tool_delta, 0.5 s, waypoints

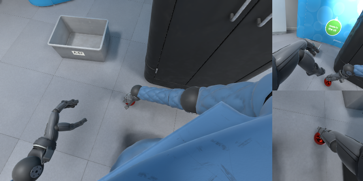R -1 858 223, 32 87 -38, -57 49 66, 29, tips 58 103 74, 33 142 97, 6 154 100, -22 144 97. L -226 528 112, 64 58 49, 51 15 -85, 62, tips 17 -7 123, 27 -86 125, 6 -86 125, -16 -87 121. Head -30 69. Camera 969, 0 93 36, 100 0 0

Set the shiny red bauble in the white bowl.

R505463510501500500499t500500500i500500500m500499502r500501500 L500500500500500500499t500499500i500501500m500500500r500500500 E500499
